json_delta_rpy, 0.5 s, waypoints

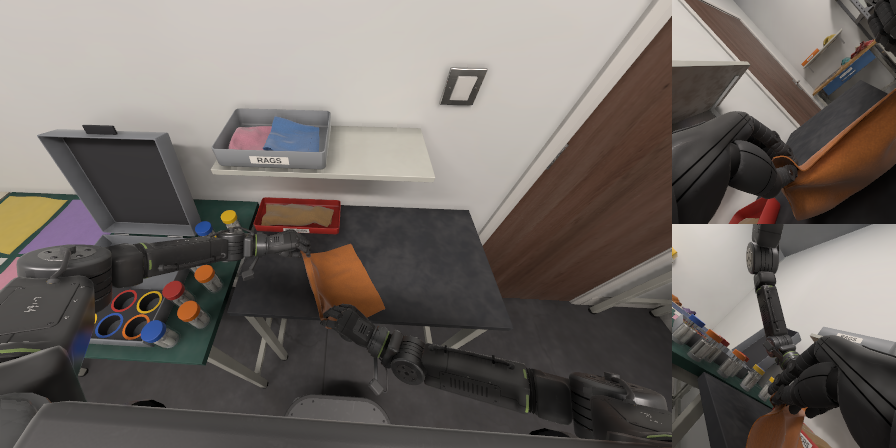R 319 40 99, 34 71 -62, 28 55 79, 0, tips 11 38 105, 19 42 105, 1 41 107, -10 38 102, -23 40 92. L 505 114 98, 16 -55 -82, -23 78 -58, 0, tips 14 -37 102, 19 -46 105, 4 -44 104, -11 -41 102, -23 -42 91. Base. Camera 130 5 709, 63 4 -78, 6 -100 0

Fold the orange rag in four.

{"right": {"position": {"x": 8.2, "y": -10.8, "z": 5.9}, "rotation": {"roll": -11.6, "pitch": 8.9, "yaw": -10.9}, "thumb": {"thumb_x": 4.4, "thumb_y": 25.0, "thumb_z": -11.8}, "index": {"index_x": -3.1, "index_y": -14.5, "index_z": -6.9}, "middle": {"middle_x": 2.5, "middle_y": -9.5, "middle_z": -4.7}, "ring": {"ring_x": 0.0, "ring_y": 0.1, "ring_z": 0.1}, "little": {"little_x": 0.1, "little_y": 0.0, "little_z": 0.0}}, "left": {"position": {"x": 7.6, "y": -8.9, "z": 3.9}, "rotation": {"roll": 3.0, "pitch": 1.9, "yaw": 1.5}, "thumb": {"thumb_x": 1.0, "thumb_y": -13.4, "thumb_z": -6.8}, "index": {"index_x": -2.6, "index_y": 10.3, "index_z": -4.3}, "middle": {"middle_x": 0.1, "middle_y": 3.8, "middle_z": -1.9}, "ring": {"ring_x": 0.0, "ring_y": 0.1, "ring_z": 0.0}, "little": {"little_x": 0.0, "little_y": -0.6, "little_z": 0.1}}, "base": {"forward": -0.1, "left": 0.0, "turn_left": 0.0}}
